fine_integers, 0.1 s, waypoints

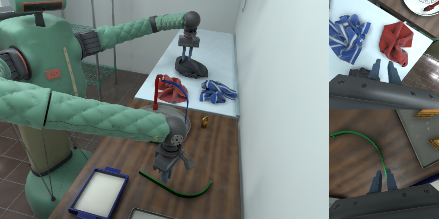R 867 -141 64, 0 0 -100, 0 -100 0, 14. L 559 524 215, 0 0 -100, -83 -55 0, 22. Base. Camera 1116 -634 716, -41 72 -56, 84 54 8
86671,-14120,6399,-31378,48,67,1413,55906,52443,21459,27643,-14828,-5,2159,0,0,0

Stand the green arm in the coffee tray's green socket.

86835,-14139,4167,-31464,39,96,1413,55916,52527,21411,27663,-14786,-9,2159,2,2,-1
